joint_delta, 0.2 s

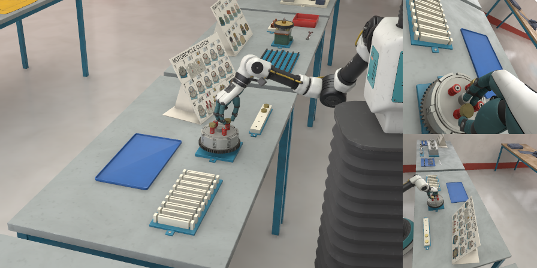R joints 13 30 100 47 -79 -26, 488 -335 128, 0 -2 -100, 84 54 -1, 26, tips 15 26 124, 23 67 125, 6 68 126, -10 40 64, -22 40 56. Torso joints 449. Base. Camera 482 1543 1054, 5 -88 -47, -100 -6 1

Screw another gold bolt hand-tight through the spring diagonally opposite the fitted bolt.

R600508371653365189499t500499500i500500500m500500500r500500500l501500502 B500500500
